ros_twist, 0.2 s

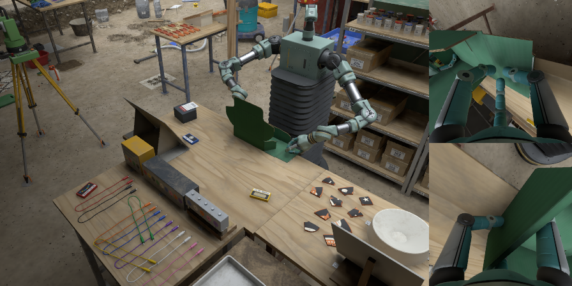R 506 -116 803, -1 0 -100, -2 100 0, 27, tips 0 -1 133, 30 19 149, -22 18 146. L 481 240 803, 25 -68 -69, -23 65 -72, 17, tips 0 13 145, 15 -9 146, -16 -9 147. Base. Camera 1852 1063 2030, -55 -58 -60, -70 71 -4

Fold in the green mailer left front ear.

right_twist: {linear: {x: 0.006, y: 0.001, z: 0.000}, angular: {x: 0.00, y: -0.01, z: 0.03}}
right_gripper: {position: 0.012}
right_thumb: {thumb_x: 0.000, thumb_y: 0.000, thumb_z: 0.000}
right_index: {index_x: -0.008, index_y: -0.020, index_z: -0.014}
right_middle: {middle_x: 0.000, middle_y: 0.000, middle_z: 0.000}
left_twist: {linear: {x: -0.002, y: 0.001, z: 0.002}, angular: {x: -0.01, y: -0.01, z: 0.02}}
left_gripper: {position: 0.023}
left_thumb: {thumb_x: 0.000, thumb_y: 0.015, thumb_z: 0.005}
left_index: {index_x: 0.000, index_y: 0.000, index_z: 0.000}
left_middle: {middle_x: 0.000, middle_y: 0.000, middle_z: 0.000}
cmd_vel: {linear: {x: 0.000, y: 0.000}, angular: {z: 0.00}}
